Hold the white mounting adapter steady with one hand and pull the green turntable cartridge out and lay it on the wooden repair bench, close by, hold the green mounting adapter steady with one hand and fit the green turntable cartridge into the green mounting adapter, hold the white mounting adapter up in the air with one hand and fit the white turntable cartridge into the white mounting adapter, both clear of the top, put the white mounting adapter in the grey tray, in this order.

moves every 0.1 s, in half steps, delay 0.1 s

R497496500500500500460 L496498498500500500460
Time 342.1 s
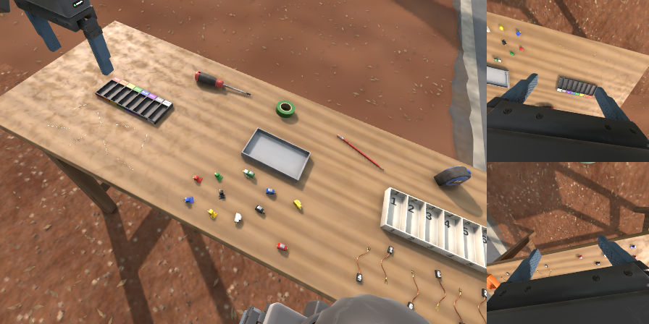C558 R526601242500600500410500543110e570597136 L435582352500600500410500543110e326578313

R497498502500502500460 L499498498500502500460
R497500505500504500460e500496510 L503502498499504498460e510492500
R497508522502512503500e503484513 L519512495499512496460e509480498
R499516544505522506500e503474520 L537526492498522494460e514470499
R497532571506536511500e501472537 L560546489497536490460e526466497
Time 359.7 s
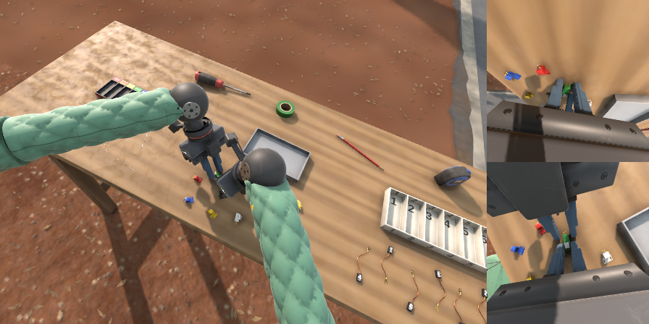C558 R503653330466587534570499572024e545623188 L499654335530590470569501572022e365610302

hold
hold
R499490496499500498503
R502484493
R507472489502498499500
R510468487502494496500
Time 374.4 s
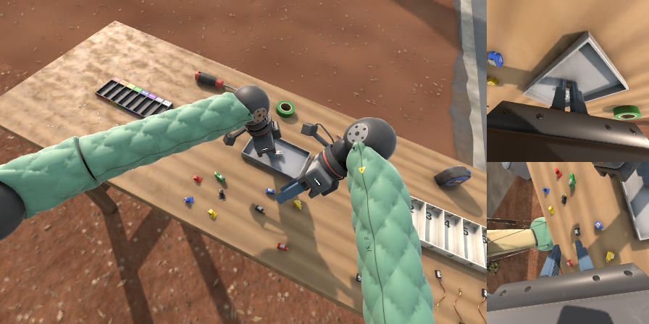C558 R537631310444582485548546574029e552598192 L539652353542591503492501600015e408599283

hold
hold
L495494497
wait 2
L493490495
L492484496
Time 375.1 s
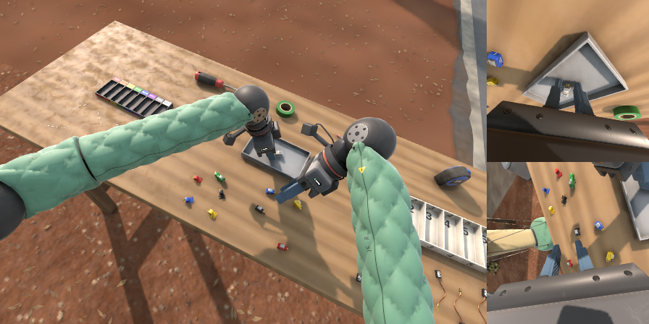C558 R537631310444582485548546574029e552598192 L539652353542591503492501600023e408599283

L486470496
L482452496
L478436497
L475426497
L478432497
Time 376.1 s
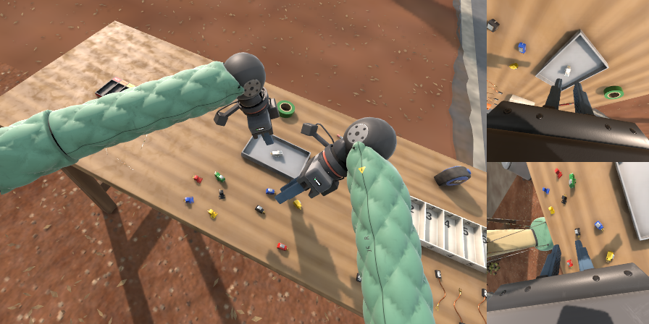C558 R537631310444582485548546574029e552598192 L533633353542591503492501600023e398595291

hold
hold
hold
hold
hold
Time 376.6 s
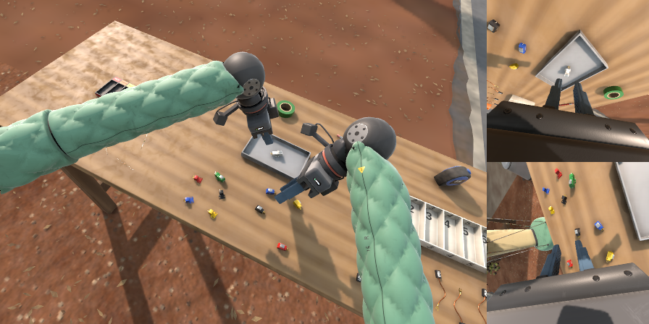C558 R537631310444582485548546574029e552598192 L533633353542591503492501600023e397595291

hold
hold
hold
hold
hold
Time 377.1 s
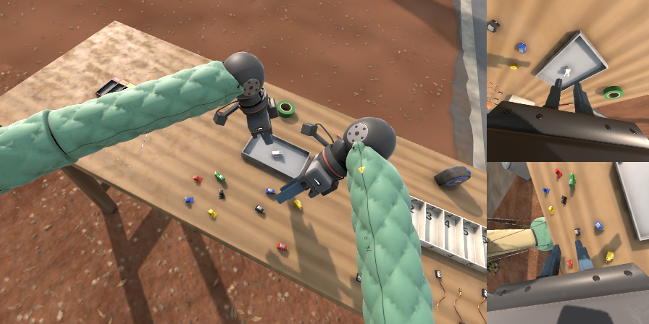C558 R537631310444582485548546574029e552598192 L533633353542591503492501600023e397595291

done
